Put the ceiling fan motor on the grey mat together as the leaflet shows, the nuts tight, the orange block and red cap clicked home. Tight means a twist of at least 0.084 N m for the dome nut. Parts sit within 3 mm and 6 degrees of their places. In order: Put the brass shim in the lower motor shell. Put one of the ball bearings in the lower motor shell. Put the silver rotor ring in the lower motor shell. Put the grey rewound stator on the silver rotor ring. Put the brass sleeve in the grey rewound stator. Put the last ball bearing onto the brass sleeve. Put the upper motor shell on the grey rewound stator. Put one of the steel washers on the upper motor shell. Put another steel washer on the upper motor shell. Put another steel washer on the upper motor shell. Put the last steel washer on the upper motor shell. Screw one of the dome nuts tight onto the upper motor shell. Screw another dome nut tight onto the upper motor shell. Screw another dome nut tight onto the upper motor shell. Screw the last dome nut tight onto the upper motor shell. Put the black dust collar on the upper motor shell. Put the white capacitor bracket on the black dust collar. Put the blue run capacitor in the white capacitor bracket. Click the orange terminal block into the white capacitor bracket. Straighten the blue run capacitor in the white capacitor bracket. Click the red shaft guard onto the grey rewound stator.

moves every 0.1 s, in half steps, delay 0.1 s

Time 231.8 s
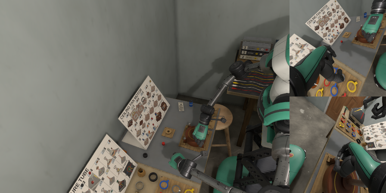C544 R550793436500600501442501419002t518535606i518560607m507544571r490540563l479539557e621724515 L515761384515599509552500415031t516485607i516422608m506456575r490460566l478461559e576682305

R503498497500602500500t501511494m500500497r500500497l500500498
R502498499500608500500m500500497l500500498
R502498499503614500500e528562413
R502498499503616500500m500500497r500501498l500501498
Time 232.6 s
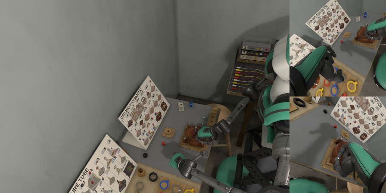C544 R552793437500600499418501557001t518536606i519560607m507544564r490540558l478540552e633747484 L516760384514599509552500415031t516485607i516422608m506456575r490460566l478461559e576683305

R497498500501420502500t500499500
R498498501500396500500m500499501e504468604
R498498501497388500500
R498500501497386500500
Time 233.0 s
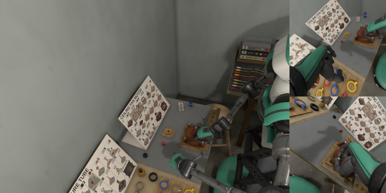C544 R551793436500600501402500519003t518534606i519561608m507544565r490539558l478539553e634744495 L516760384514599509552500415031t516485607i516422608m506456575r490460566l478461559e576683305

R498500501498388501500
R498498501498394501500
R496498501497400500500
R496498501497408500500
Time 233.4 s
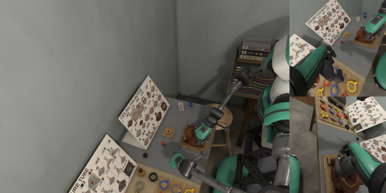C544 R551793436500600501419501441003t518534606i519561607m507544565r490539559l478539553e627731512 L515760384514599509552500415031t516485607i516422608m506456575r490460566l478461559e576683305

R496498501497414500500t500501500i499501500m500500509r500501507l501500506
R496498501497426500500t500504499i500497499
R497496500497440500500t500509496i501492497m500500503r500501503l501501502
R499498498497464500500t501513493i502488494m500500497r500500497l500500498
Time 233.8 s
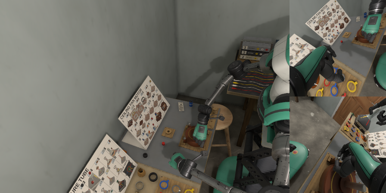C544 R551793436500600501469501405003t518534607i518561607m507543572r490540564l479539558e616721513 L515760384514599509552500415031t516485607i516422608m506456575r490460566l478461559e576683305

Rr500500497l501500497
R502498499500496500500t501511494i502490494m500500497r500500497l500500498
R502498499t500507497i501494497m500500497r500500497l501501498
Rt500505497i501495497m500500497l500501498
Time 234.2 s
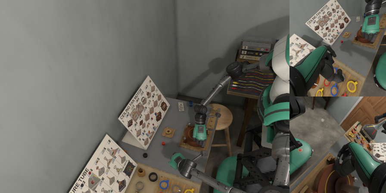C544 R550793436500600500485500401001t518536606i518560608m507543569r491540561l479539555e613721511 L515761384515599509552500415031t516485607i516422608m506456575r490460566l478461559e576683305

R502498499500502500500t500507497i501493497m500500497r500501497l500501498
R502498499500516500500i501493496m500500497l500500498
R500498500502536499500t500505498i501496498r499501498l500501498
R501500502502558499500t500505497i501495497m500501498r499501498
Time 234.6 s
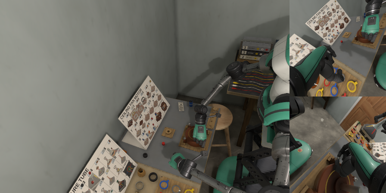C544 R550793436500600500481500402001t518535606i518560608m507543565r491541558l479541553e614721512 L515761384515599509552500415031t516485607i516422608m506456575r490460566l478461559e576683305

R503500500502574499500l500501499e541518516
R503500500502584499500m500501499r500501499
R503500500500592500500t501507497i501494497r500502499
R503498500501598502500t501508496i501492496
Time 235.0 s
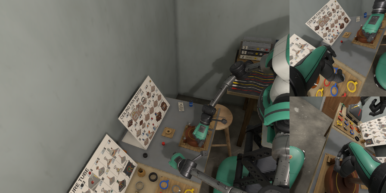C544 R551793436501600500436501424002t517535606i518560608m507544563r490542556l478542551e622725514 L515760384514599509552500415031t516485607i516422608m506456575r490460566l478461559e576682305

R503498500503606500500t501510495i502491495
R502498499503612500500t501510495i502490494e535568423
R500498500503614500500t501511494i502489493
R500498500503614500500
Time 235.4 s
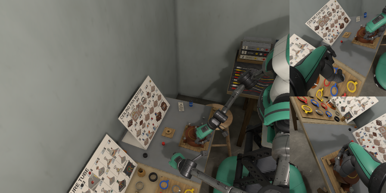C544 R551793436500600499401500490001t518536606i518560608m507545563r490543556l478542551e632739504 L516760384515599509552500415031t516485607i516422608m506456575r490460566l478461559e576682305

R500498500502610499500t501512494i502488493e491532389
R500498500503588497500t501508496i502492496
R498498501503516497500t500502499i500498499
R498498501502444499500t500499500i500501500
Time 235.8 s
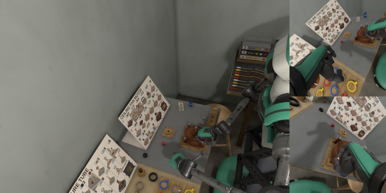C544 R551793436500600499421500561001t518536606i518560608m507545563r490543556l478542551e632746483 L516760384514599509552500415031t516485607i516422608m506456575r490460566l478461559e576682305

R500500503500404500500t500499500i500502500e506474597
R500500503500390500500
R500500503500386500500
R498500501497386500500e472436589
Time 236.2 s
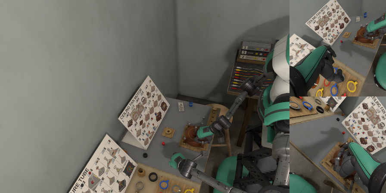C544 R551793436500600500400500509004t518534607i518562608m507545563r490543556l478542551e633742499 L516760384514599509552500415031t516485607i516422608m506456575r490460566l478461559e576682305

R498500501497390500500
R497500503497396500500t500500499
R497500503497402500500
R495498504498410501500
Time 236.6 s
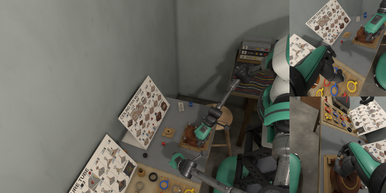C544 R551793436500600501431501428004t518534606i518562608m507545563r490543556l478542551e621724515 L515760384514599509552500415031t516485607i516422608m506456575r490460566l478461559e576682305

R496498501498418501500t499499501i500495500m499499511r500497511l501497509
R497498500497432500500
R499498498497458500500t500501500i500499499r500498508
R498498501499500498500t501507497i501496497m500501501r500500501l500501500
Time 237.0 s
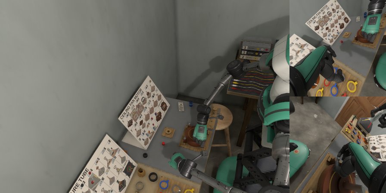C544 R551793436500600500475500403003t518533607i518559609m506543571r490540564l479539558e614720513 L515761384514599509552500415031t516485607i516422608m506456575r490460566l478461559e576682305

R500500503500540500500t502511494i502492495m500500497r500500497l500500497e523508515
R503500503502566499500t501512494i502490494l501500497
R504498502502580499500i502489494m500500497r500500497l501500497e546528512
R504500499500588500500m500500497r500500497
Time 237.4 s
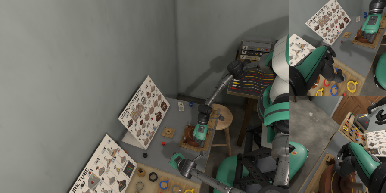C544 R550793436501600501449501414001t518536606i518559608m506543570r490540563l479539557e619723515 L515761384515599509552500415031t516485607i516422608m506456575r490460566l478461559e576682305

R504500499500592500500m500500497l500500498
R504500499500598500500m500500497r500500497l500500498
R503500497502606499500i502488493m500500497l500501498
R503498497503612500500m500500497r500501497l500501498e527564419
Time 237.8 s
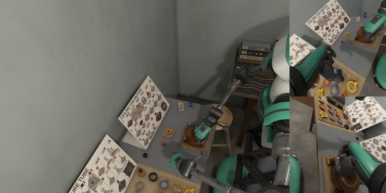C544 R551793437501600500409500458001t518536606i519559608m506543567r490540560l479539554e629733511 L515760384515599509552500415031t516485607i516422608m506456575r490460566l478461559e576682305

R502498499503614500500
R502498499503614500500m500501498l500501498
R502498499502610499500r500501499e488528389
Rt500506498i501494497l500500499
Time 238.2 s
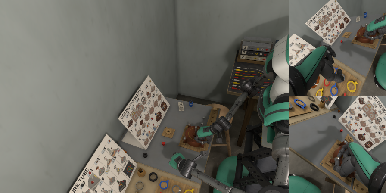C544 R551793437500600499408500538001t518535606i518559608m506544564r490541558l479540552e633745491 L516760384515599509552500415031t516485607i516422608m506456575r490460566l478461559e576683305

R500498500503484500500t500501500i500501500m500499501r500500501l500499501
R498498501501424502500t500499500r500499501
R498500501500396500500t500498500i500502500
R498500501499388498500e493454603
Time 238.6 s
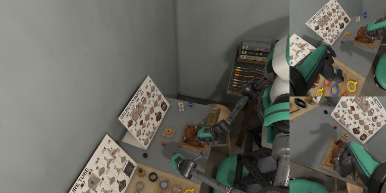C544 R551793436500600500408500540002t518534606i518560608m506544564r491541558l478540552e633745491 L515761384515599509552500415031t516485607i516422608m506456575r490460566l478461559e576682305

R500500500497386500500
R499500498497390500500
R499500498497394500500
R498498501497398500500m500500501
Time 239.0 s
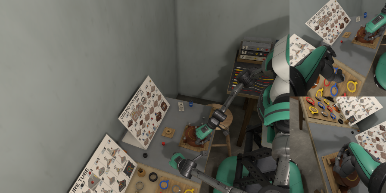C544 R551793436500600501408501460004t518533606i518561608m506543564r491540558l478540552e629734510 L515761384515599509552500415031t516485607i516422608m506456575r490460566l478461559e576683305

R497498503496406501500m500500505r500500502l500500503
R494498502497412500500t500501500i500498500m500500510r500500506l501499507
R496498501498424501500t500505500i500499500r500500508
R499496498497440500500t500501500
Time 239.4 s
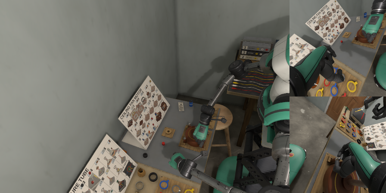C544 R551793436500600501456501410004t518533606i518561608m506543569r491540561l478539556e617721514 L515760384514599509552500415031t516485607i516422608m506456575r490460566l478461559e576683305

R500498497497476500500t500504498i501495497m500501500r499500501l500501500
R500498497499518498500t501508495i502490494m500500497r499500497l500500498
R501500502502552499500t501512493i502489494r500500497l501500497
R503500503502570499500m500500497r500500497l501500497e536514520
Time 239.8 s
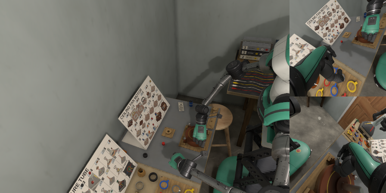C544 R550793436500600500469500405001t518535606i519559607m506543572r490540564l479539558e615720514 L515761384515599509552500415031t516485607i516422608m506456575r490460566l478461559e576683305

R504498502500580500500i502489494m500500497r500500497
R504500499500588500500m500500497l500500498
R504500499500594500500m500500497r500500497l500500498
R504500499500602500500m500500497l500501498
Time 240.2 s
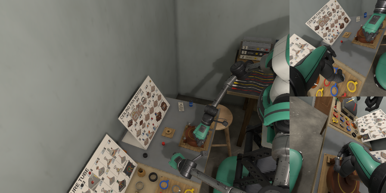C544 R550793436500600500426501433001t518536606i518560608m506543569r490540561l479539555e623726515 L515761384515599509552500415031t516485607i516422608m506456575r490460566l478461559e576683305

R503498500502608499500
R502498499502612499500t501510495m500500497r500501498l500501498e521560414
R502500499503614500500
R502498499503612500500
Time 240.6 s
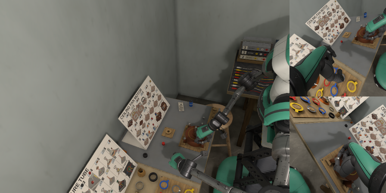C544 R551793437501600499400501504001t518536606i518559608m506543565r490540559l479540553e632740501 L515760384515599509552500415031t516485607i516422608m506456575r490460566l478461559e576683305

R502498499503604500500t501509495i502490494m500501499r500501499l500501499e486526393
R500498500503542500500t500504498i501496498
R498498501502462499500t500499500i500501500m500500501r500500501l500500501
R498498501500412500500r500499501l500499501
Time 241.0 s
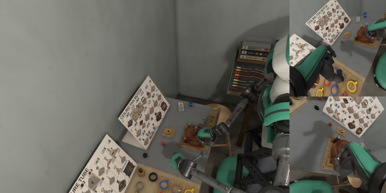C544 R551793436500600500421500561001t518535606i518559608m506544563r490541557l478541551e631746484 L515761384515599509552500415031t516485607i516422608m506456575r490460566l478461559e576682305

R498500501498394501500t500498500i500502500e501462604
R498500501498388501500
R498500501497386500500
R499498498497390500500
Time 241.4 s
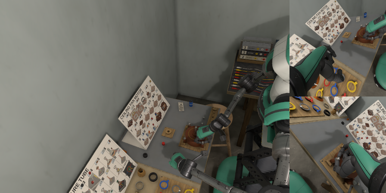C544 R551793436500600501401500483005t518533606i518561608m506544565r490540558l478541552e630736508 L516760384514599509552500415031t516485607i516422608m506456575r490460566l478461559e576683305

R497498500497394500500m500500501r500500501l501500501
R498498501497402500500m500499505r500500502l500500503
R497498503497410500500m500500506r500501504
R497498503498418501500t500502500i500498500m500500508r500500507l501499506
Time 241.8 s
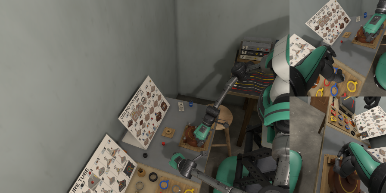C544 R551793436500600501440501420004t518533606i518561608m506543568r490540560l478540554e618722515 L515760384514599509552500415031t516485607i516422608m506456575r490460566l478461559e576683305

R496498501497430503500t500505500i499500500
R499498498497444500500
R500498497497466500500t500500499i501498499
Rt500504497i501493497m500500498r500500498l500500498
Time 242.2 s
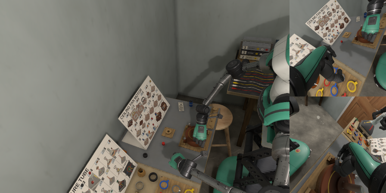C544 R551793436500600500483500401002t518535607i518562608m506543574r490540566l479539559e612719512 L515760384514599509552500415031t516485607i516422608m506456575r490460566l478461559e576683305

Rt501509494i502489494m500500497r500500497
Rt501511494i502489494m500500497l500500497
R500498500502502499500t501511494m500500497r500500497
R500498500502518499500m500500497r500500497l501501498
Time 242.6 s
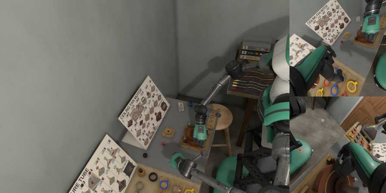C544 R551793436500600499485499401001t518535605i518559607m506543571r491540563l479539557e612719512 L515761384515599509552500415031t516485607i516422608m506456575r490460566l478461559e576683305

R500498500500538500500i502489494m500500497l501501498
R501500502500558500500m500500497r499500497l500501498
R501500502502572499500e537518517
R503500500502582499500m500500497r500501497l500500498
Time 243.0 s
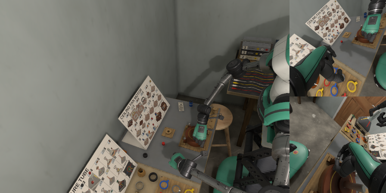C544 R551793436500600500461500408001t519535606i518559607m506543567r490540560l479540554e615719515 L515760384515599509552500415031t516485607i516422608m506456575r490460566l478461559e576683305

R503500500500590497500
R503500500500594500500m500501498r500501498l500501498
R503500500500602500500
R503500500502610499500e535568428
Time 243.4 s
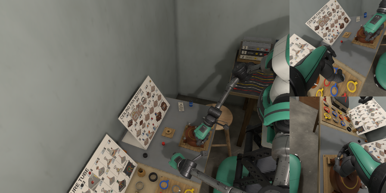C544 R551793436500600500414500450001t518535606i518559607m506544564r490541557l479541552e626730513 L515761384515599509552500415031t516485607i516422608m506456575r490460566l478461559e576683305

R501498502502614499500m500501499r500501499
R501498502504614499500
R501500502503610497500e490536392
R503498500502594499500t500509496i502492496
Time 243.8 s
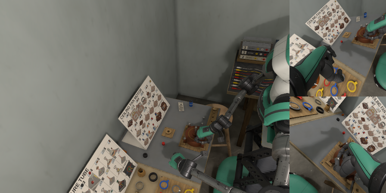C544 R551793436500600499404500529002t519535606i518559608m506545563r490542556l478542551e632743495 L515760384515599509552500415031t516485607i516422608m506456575r490460566l478461559e576683305

R501498502502526499500t500503499i501497499
R500500503502450499500t500499500i500501500
R500500503500406500500t500498500i499502500e504472594
R501500502500390500500i499502500
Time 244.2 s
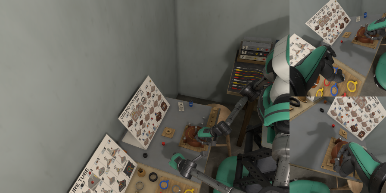C544 R551793436499600500412500548003t519534606i519559608m506545563r490542556l478542551e631745489 L515761383515599509552500415031t516485607i516422608m506456575r490460566l478461559e576682305

R501502502499386498500
R500500500499386498500e476436586
R499500498497390500500
R500500500497394500500m500499501r500499501l500500501
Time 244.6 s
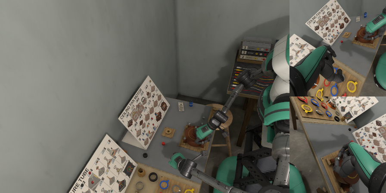C544 R551793436500600501405500469005t518533606i518561608m506545563r490542556l478542551e629734509 L516760384514599509552500415031t516485607i516422608m506456575r490460566l478461559e576683305

R498500501497404500500m500499505r500500503
R497498503497412500500r500500503l500499501
R497498503497418500500t499503500i500497500m500499509r500499509l501497507
R497498500497432500500t499505500i500499500
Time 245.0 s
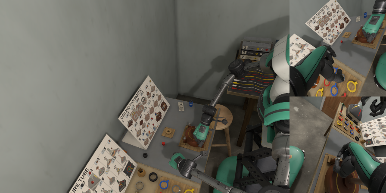C544 R551793436500600501449501414005t518533606i518561608m506544567r490542559l478541552e617720516 L515760384514599509552500415031t516485607i516422608m506456575r490460566l478461559e576683305

R499498498497452500500t499502500m500500505
R500498500497492500500t500503498i501495498m500501501r499500500
R502500499500532500500t501508495i502491495m500500497r500500497l500501498
R503500500502562499500t501512493i502488493r500500497l501500497e543526515
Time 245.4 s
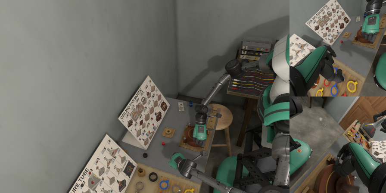C544 R550793436500600500478500402002t517535607i518560608m506543574r490541566l479539559e612718513 L515761384515599509552500415031t516485607i516422608m506456575r490460566l478461559e576683305

R503500500502578499500m500500497r500500497l501501497e563552506
R504500499502588499500m500500497r500500497l501501498
R504500499500594500500m500500497r500500497l500500498
R504500499500600500500m500500497r500500497l500500498
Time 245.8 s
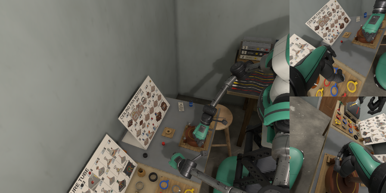C544 R550793436500600501432501427001t518536606i518559608m507543570r490541562l479540556e623726514 L515761384515599509552500415031t516485607i516422608m506456575r490460566l478461559e576682305

R504500499502608499500m500500497r500500497l500500498
R503500500502614499500
R502500499503614500500t501511494m500500497r500501497l500501498e515554403
R502500499503612500500e491536402
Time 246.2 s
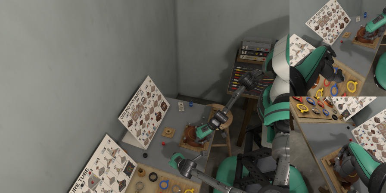C544 R551793437501600499400501496001t518536606i518559608m507543566r490540559l479540553e633740502 L515761384515599509552500415031t516485607i516422608m506456575r490460566l478461559e576682305

R502500499503610500500
R502498499502572499500t501506497i502493497
R500498500502492499500t500501500i500499500m500500501r500500501l500500501e495496509
R498500501500428500500t500499500i500501500e500480577
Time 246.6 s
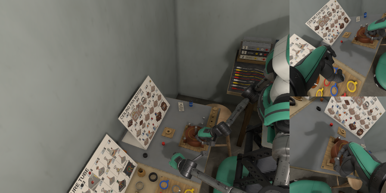C544 R551793436500600500422500562001t518536606i518559608m507543564r490541557l479541552e632746483 L515761384515599509552500415031t516485607i516422608m506456575r490460566l478461559e576682305

R498500501500398500500t500498500i499502500
R498500501498390501500
R498500501497386500500e485444597
R499500498497388500500
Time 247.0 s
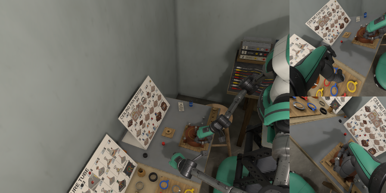C544 R551793436500600501400500502004t518534606i518561608m507543565r490541558l478541552e632740501 L516760384514599509552500415031t516485607i516422608m506456575r490460566l478461559e576682305

R499498498497392500500
R498498501497398500500
R497498503497406500500m500500502r500499502l500499501
R497498503498412501500i500499499m500500507r500499505l501498504
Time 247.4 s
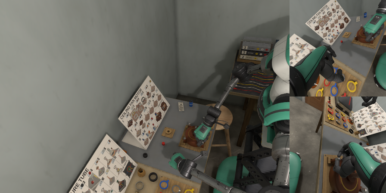C544 R551793436500600501429501430004t518533606i518562608m507543565r490541558l478541552e623726514 L515760384514599509552500415031t516485607i516422608m506456575r490460566l478461559e576683305

R497498500497424503500t500505500m500500509r500499508l501499507
R499498498497438500500
R499498498497470500500t500499500
R499498498499512498500t500503498i501495498m500500499r500501499l500500499
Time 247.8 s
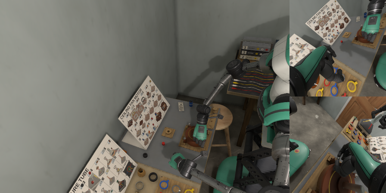C544 R551793436499600501477500403002t518535607i518561608m507543573r491540565l479539559e613719513 L515761384514599509552500415031t516485607i516422608m506456575r490460566l478461559e576683305

R500500500500548497500t501508495i502491496m500500497r500500497l500500497e523506515
R503500500502570499500t501511493i502489494m500500497
R503500500500580500500t501511494m500500497r500500497l501500497
R504500499500586500500t501511494i502489494m500500497r500500497
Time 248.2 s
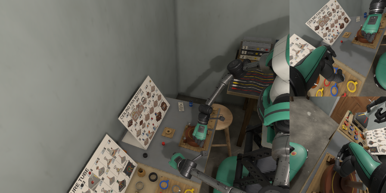C544 R550793436500600501452501412001t518535606i518560607m507543571r491540563l479539557e617720515 L515760384515599509552500415031t516485607i516422608m506456575r490460566l478461559e576682305

R504500499502592499500m500500497l501501498
R503500497502600499500m500500497r499500497l500500498
R503500497501608502500m500500497l500500498
R502498499501614502500m500500497r500501497l500500498
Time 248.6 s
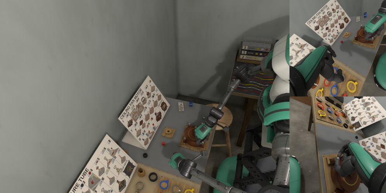C544 R551793437501600500408501462001t518536606i518560607m507543568r490540560l479540554e628732511 L515761384515599509552500415031t516485607i516422608m506456575r490460566l478461559e576683305

R502498499502614499500e509554400
R502498499503612497500m500501498r500501498l500501499
R502500499504606499500t500510495i502490495
R500498500503548500500t500505498i501495498
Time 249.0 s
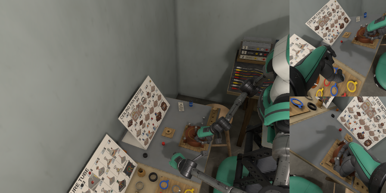C544 R551793436500600499414501551001t518536606i518559608m507544564r490541557l479540552e631746485 L516760384514599509552500415031t516485607i516422608m506456575r490460566l478461559e576682305

R498498501500470500500t501500500i500501500m500499501r500500501l500499501e499492534
R498500501500416500500t501499500
R498502501500394500500t501499500i500502500
R498500501500386500500e493450600
